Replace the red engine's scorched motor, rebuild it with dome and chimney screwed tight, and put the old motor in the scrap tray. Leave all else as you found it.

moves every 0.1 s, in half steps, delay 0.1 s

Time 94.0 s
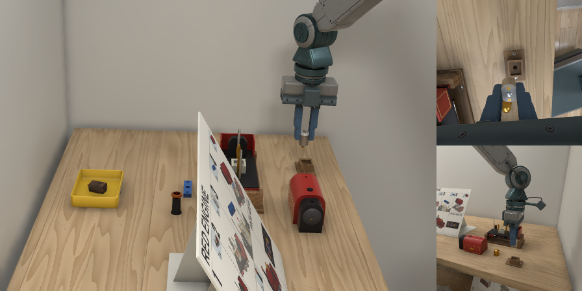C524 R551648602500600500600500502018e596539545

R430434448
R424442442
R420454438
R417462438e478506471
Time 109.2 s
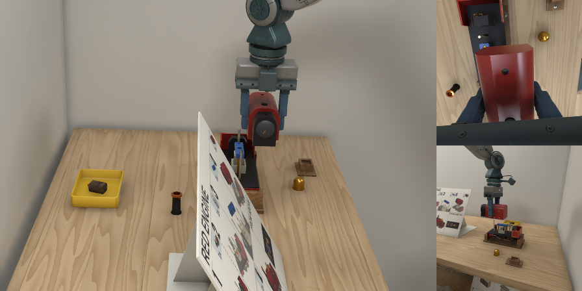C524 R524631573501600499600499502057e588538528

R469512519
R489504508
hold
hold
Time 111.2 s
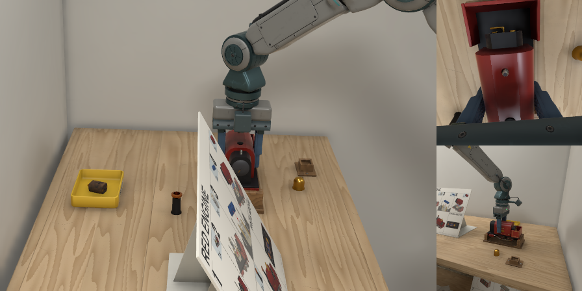C524 R518656577500600500600500502060e578551533

hold
hold
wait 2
R500474500
R500450500500500500460
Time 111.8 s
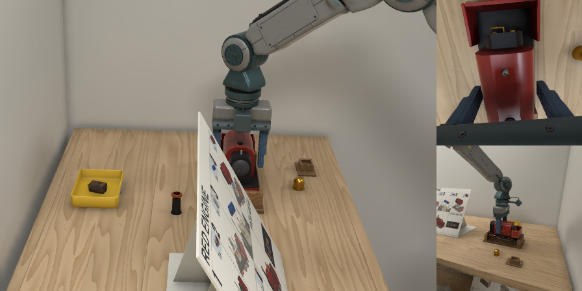C524 R518655577500600499600500502075e579550533

R500432500
R506432500500490500500
R527436507500454500500
R556446515500414500500
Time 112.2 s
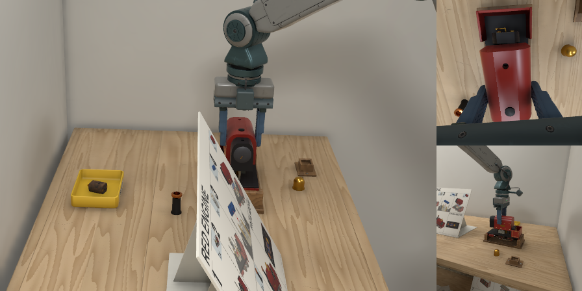C524 R519641577500600500599500514057e584543532

R583470522500390500500
R603494528501382496500
R607524530503374494500
R597546525504372496500
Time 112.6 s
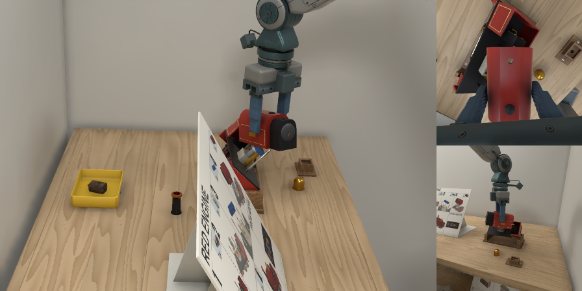C524 R537638581498600499562502578059e598534537

R576566521503374497500e539500551
R556576515503378497500e526514555
R534586506500392497500
R517576503501412499500
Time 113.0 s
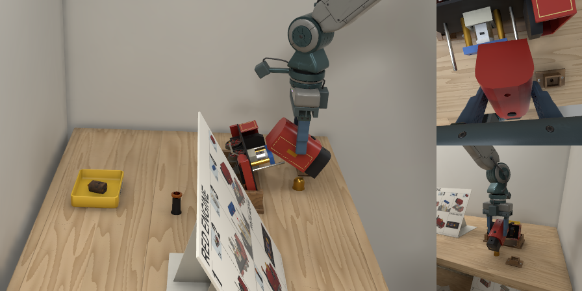C524 R549652586499600500485500599056e604535548

R510548493500446497500
R507530482499474496500
R504530479
R503528477
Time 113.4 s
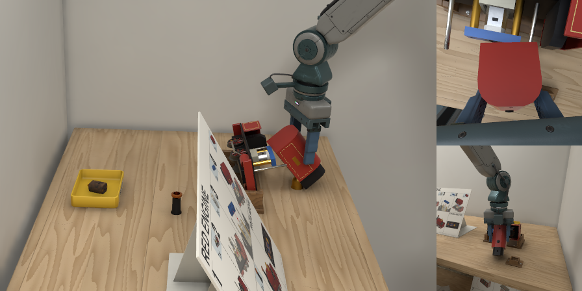C524 R550654588497600501465498594059e606536551

hold
R503516477497490491500
R503492477
R503460477496490493500
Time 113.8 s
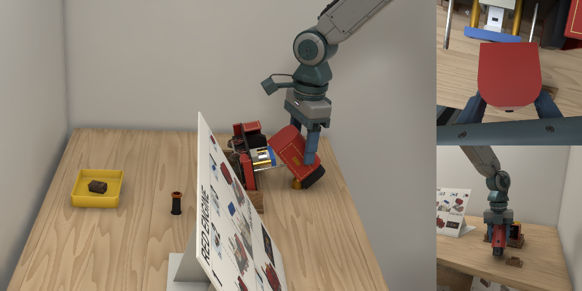C524 R551654587499600502465498593059e606536550

R497428480
R496418487
R499430493
R500454500
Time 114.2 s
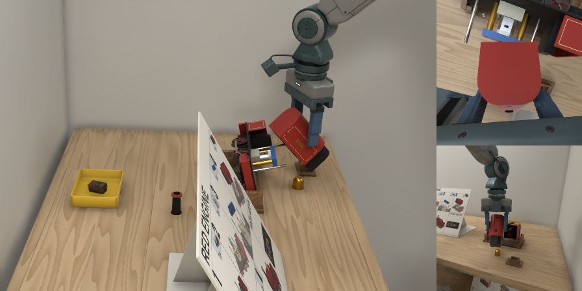C524 R550640584500600500460500592059e610530545

R501478504
R500494503500502500500
hold
R500500500500502500500
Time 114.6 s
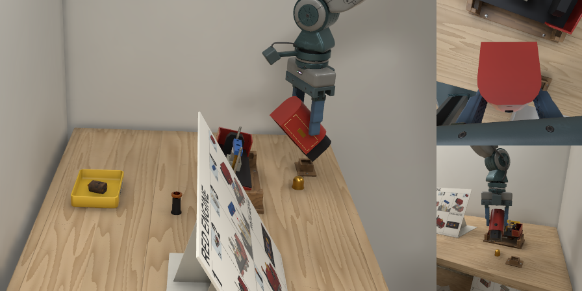C524 R550638585500600500461500592059e611529545

R500500497497504500500
R502500484489524500500
R502500470480544497500
R502502462475556494500
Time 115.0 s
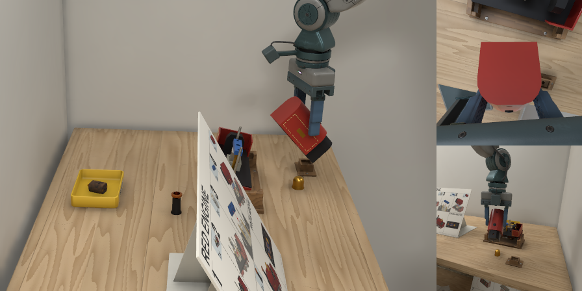C524 R551638582500600493476507597059e611530545

R500504460472558491500
R502508462472560488500
R500508463473558487500
R502512462473556484500
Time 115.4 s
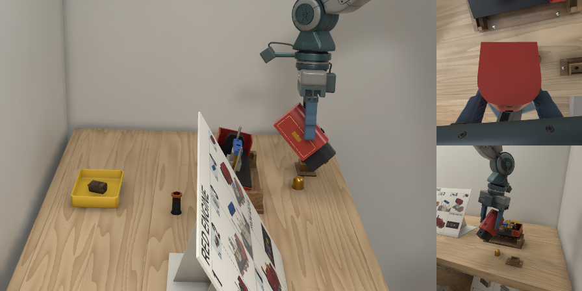C524 R551639574501597474518525595059e609532547

R503514463473556481500
R503516463473556478500
R502518465473554476500
R502522465473552473500
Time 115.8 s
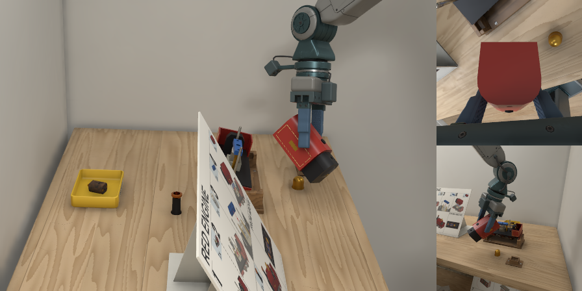C524 R551642567501590456556536575059e605535550

R502526465473552470500
R503530463474550467500
R503532463474548464500e477536525
R502534465472546463500
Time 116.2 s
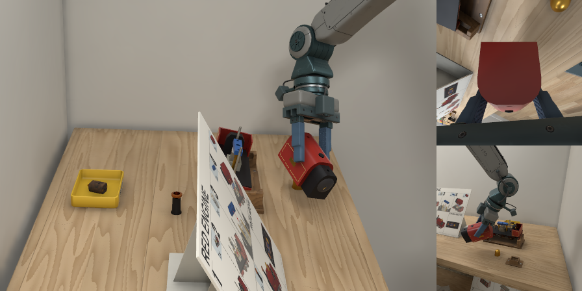C524 R552648560502580440585530543059e601542554

R502536465474544461500
R502538465476542462500
R502536470479536464500
R502524482486522477500
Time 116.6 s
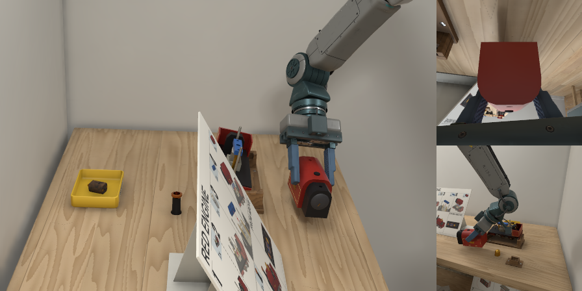C524 R552656553502568427599510512059e595550558

hold
hold
hold
hold
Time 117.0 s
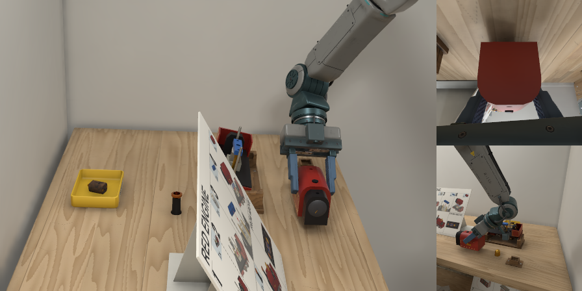C524 R552657552502566425599506508059e594552559

R500508500
R500514500
R500520500
R500520500
R500520500
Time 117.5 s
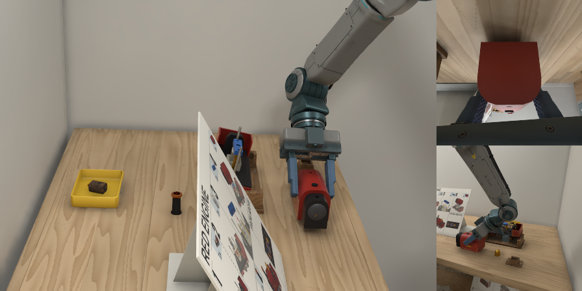C524 R552660552502566425599506508059e593554560

R500518500
hold
R500504500
hold
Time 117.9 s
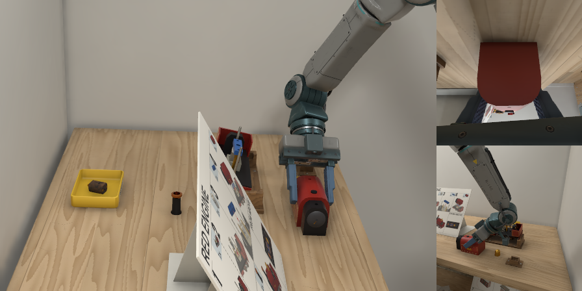C524 R552662552502566425599506508058e592555560

hold
R500500500500500500500
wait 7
R500500500500500500521
hold
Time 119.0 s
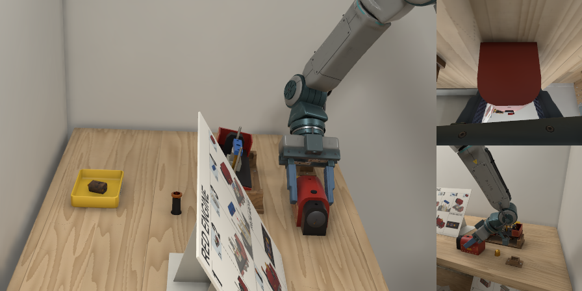C524 R552662552502566425599506508058e592555560

hold
hold
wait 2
R500486520
R500470537
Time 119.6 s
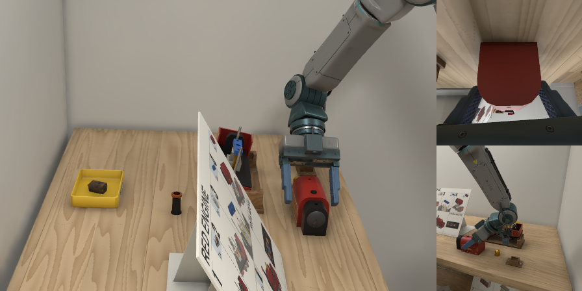C524 R552662553503566425599506508079e593555560

R499454545506500500500
R497446540514502500500
R481428532533504499500
R463416531551504498500
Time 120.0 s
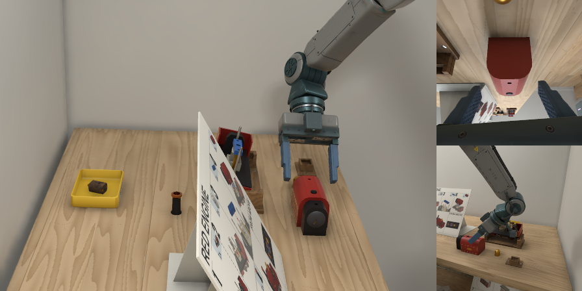C524 R551651562502573432600505507079e596548556

R436416532561504499500
R419432540564506499500
R403450550564506499500
R399464551562506498500
